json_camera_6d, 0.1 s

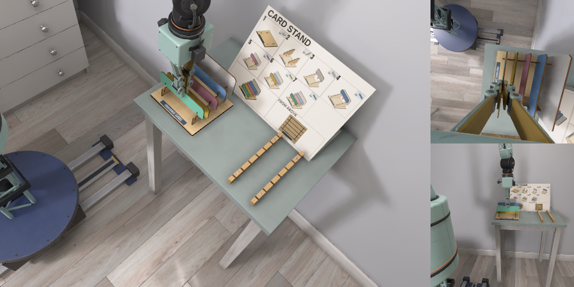R -102 -168 1042, -13 50 86, 70 -56 43, 3. Base. Camera 947, 14 -50 -86
{"arm": {"position": [-0.102, -0.168, 1.042], "rotation": [-0.697, -0.660, 0.278, 0.705, -0.561, 0.434], "gripper": 0.003}, "base": [0.000, 0.000, 0.000]}

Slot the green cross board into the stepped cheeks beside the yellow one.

{"arm": {"position": [-0.109, -0.165, 1.056], "rotation": [-0.695, -0.669, 0.263, 0.704, -0.561, 0.435], "gripper": 0.000}, "base": [0.000, 0.000, 0.000]}
